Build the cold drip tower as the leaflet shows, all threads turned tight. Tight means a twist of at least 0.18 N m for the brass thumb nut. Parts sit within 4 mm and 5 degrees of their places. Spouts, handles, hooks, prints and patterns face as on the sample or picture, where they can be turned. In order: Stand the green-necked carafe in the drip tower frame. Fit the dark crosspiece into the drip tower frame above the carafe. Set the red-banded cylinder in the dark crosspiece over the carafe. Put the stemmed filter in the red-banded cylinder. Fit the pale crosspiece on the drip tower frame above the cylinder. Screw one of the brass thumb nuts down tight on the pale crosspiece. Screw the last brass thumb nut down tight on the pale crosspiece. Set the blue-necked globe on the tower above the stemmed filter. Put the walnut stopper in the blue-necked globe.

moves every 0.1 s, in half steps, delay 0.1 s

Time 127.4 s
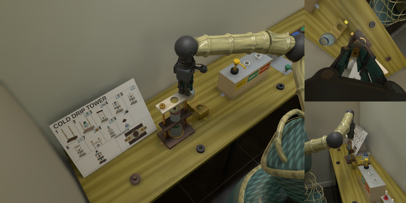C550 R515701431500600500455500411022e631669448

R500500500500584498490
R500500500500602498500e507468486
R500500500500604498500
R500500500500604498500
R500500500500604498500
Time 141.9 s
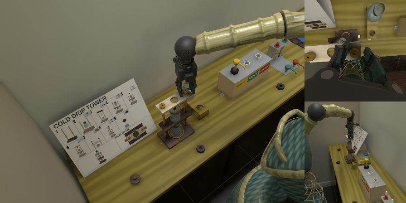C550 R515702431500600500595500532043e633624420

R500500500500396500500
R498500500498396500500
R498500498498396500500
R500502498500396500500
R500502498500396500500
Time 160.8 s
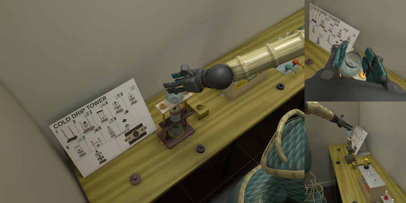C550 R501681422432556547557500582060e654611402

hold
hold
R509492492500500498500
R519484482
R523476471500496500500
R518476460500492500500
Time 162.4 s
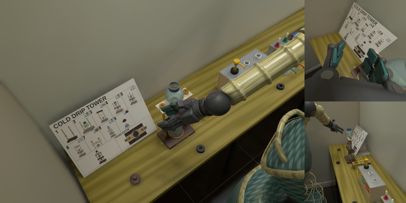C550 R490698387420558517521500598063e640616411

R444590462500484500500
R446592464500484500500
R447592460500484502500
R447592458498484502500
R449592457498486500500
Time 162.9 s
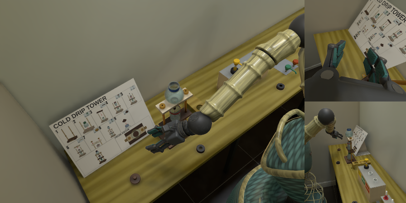C550 R475722377419558505506500600063e614635428

R449590459500486500500
R449592459500486500500
R451590461500486500500
R456584464500488500500
R461572469500492500500
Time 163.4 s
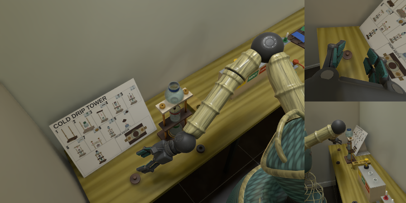C550 R461747366419558494493500600063e590659437

R473552479500494500500
R484532491
R493516497
R495510497
hold
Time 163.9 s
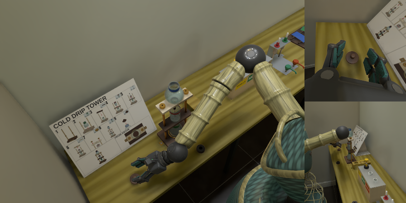C550 R455759361419558490488500599064e580672439

hold
hold
R486512501500500502500
R473524499
R471534498e471534498
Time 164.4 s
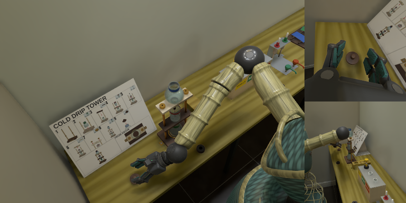C550 R453761361419558490488500599063e579674439

R479534496e478532500
R489522498e488524502
Re496508501
hold
hold
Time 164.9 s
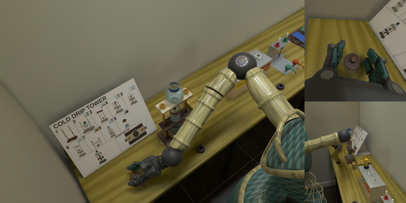C550 R448767360419558490488500599064e574681439

hold
R500500500500500500460
R500500500500500500460
R500500500500500500460
R500500500500500500460
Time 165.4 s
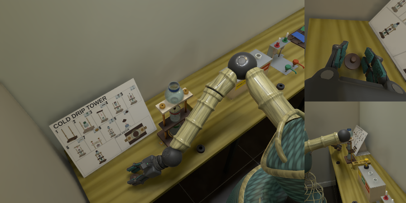C550 R448767360419558490488500599038e574680439

hold
hold
hold
R500498500500500500493
hold
hold
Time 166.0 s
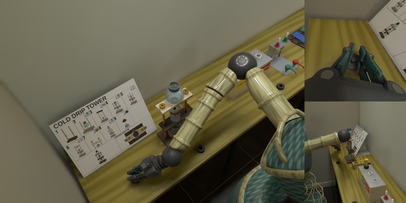C550 R448767360419558490488500599015e574680439

hold
R500482500
R505462503
R515438515500506500500
R524420528500510500500
R532408536500512500500e558406486
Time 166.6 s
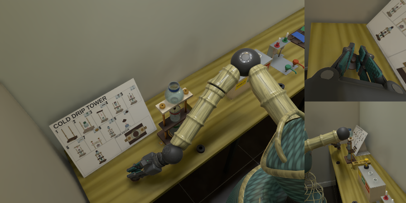C550 R450759362419557492490500599015e577673438

R537406542500514500500e565402481
R539404543500514500500
R537404544500516500500
R538406545500516500500
R540406545500516500500
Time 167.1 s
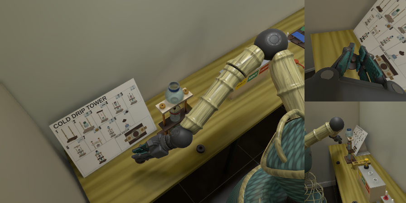C550 R460734373418557502502500600015e595649433

R540406545500516500500
R540406545502516500500
R538406545502516498500
R537406544500516498500
R539404543500516500500
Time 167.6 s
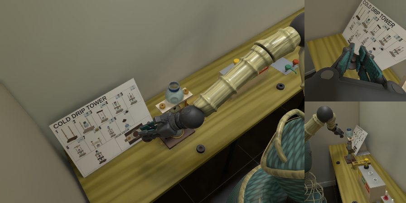C550 R471709385419557514517500599015e617627422

R540404545500516500500
R539406543500516500500
R539406543500518500500
R543410551502520500500
R548416556502520500500
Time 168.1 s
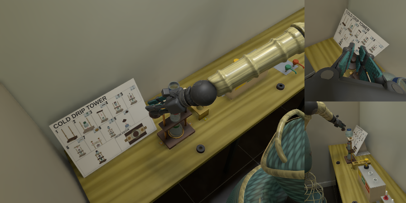C550 R481683397422557526531501595015e637612407

R554430565500522500500
R558446574500526500500
R555468573500526500500
R550486565502522500500
R534502548502516498500
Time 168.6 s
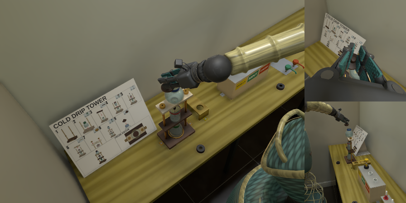C550 R496666415429557541551501586015e654610400

R520510529500510498500
R507512513500504500500
R501508504
R500506500
hold
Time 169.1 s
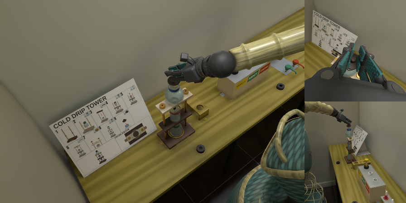C550 R502668422433557547557500582015e658610400

hold
hold
hold
R498510498
R498522498
R498526498
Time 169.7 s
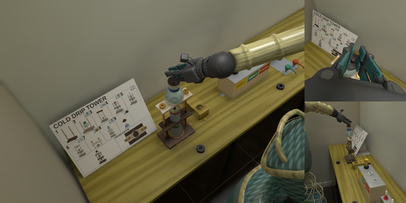C550 R501669422433557547557500582015e657610400

R498524500
R500516500
R500512500
hold
hold
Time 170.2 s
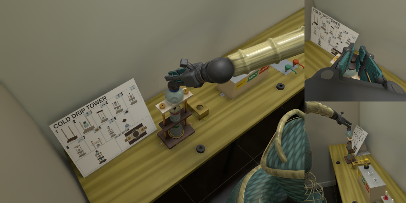C550 R501674422433557547557500582015e656611401

hold
R500500500
hold
hold
hold
R498500500500500500535
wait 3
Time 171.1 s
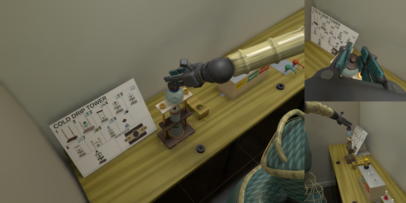C550 R501674422433557547557500582039e656611401

hold
hold
R511490492
R520482486
R528476486500498500500
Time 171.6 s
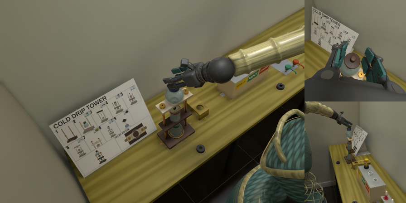C550 R502673421433557547557500582051e657611401

R530476498500494500500
R542478524500486500500
R555484548500480500500
R563492571500478500500
R559498580500478500500
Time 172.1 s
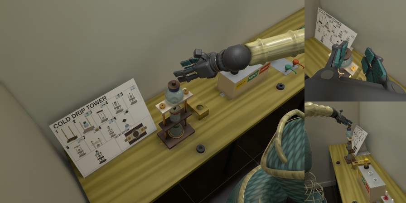C550 R514668427428557539548500588051e672618403

R550500576500480500500
R543498563500484500500
R531498543500490500500
R519498523
R508496511502498500500
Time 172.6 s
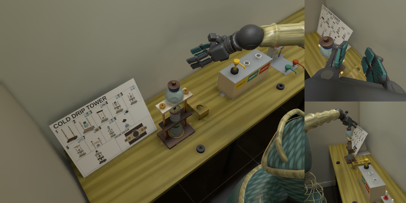C550 R526668444423557528534500594051e689638413

R503496505
hold
hold
hold
R500500498
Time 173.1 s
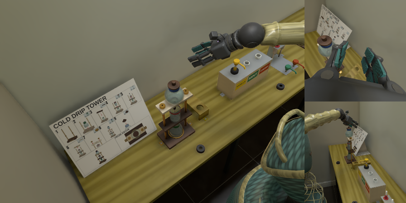C550 R527667445423557528534500594051e690640413

hold
hold
hold
hold
hold
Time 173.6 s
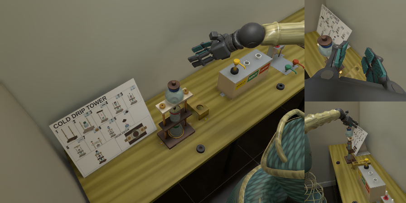C550 R527667445423557528534500594051e690640413

hold
hold
hold
hold
hold
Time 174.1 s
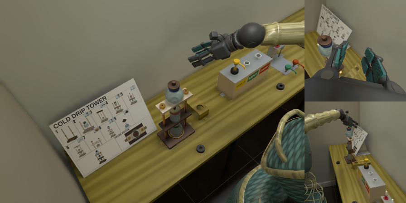C550 R527667445423557528534500594051e690640413

done
